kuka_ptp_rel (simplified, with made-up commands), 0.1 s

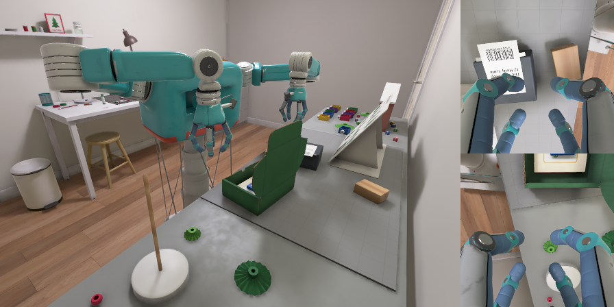R joints 93 65 -73 108 -75 89 -76, 439 -219 209, 0 4 -100, 76 -65 -3, 43, tips 0 -28 123, 28 0 123, 0 29 123, -28 0 123. L joints 78 63 -54 118 -81 100 -49, 397 222 200, 0 -1 -100, -53 -85 1, 43, tips 0 28 123, 28 0 123, 0 -28 123, -29 0 123. Torso joints 383. Base. Camera 900 -561 464, -67 60 -43, 66 75 2

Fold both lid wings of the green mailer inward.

R: PTP_REL {A1 0.26, A2 -2.69, A3 0.64, A4 -5.89, A5 0.73, A6 0.21, A7 -2.86}
R: GRIP(43.5)
L: PTP_REL {A1 0.97, A2 -2.66, A3 -0.22, A4 -3.67, A5 -0.61, A6 -0.28, A7 -1.84}
L: GRIP(43.4)
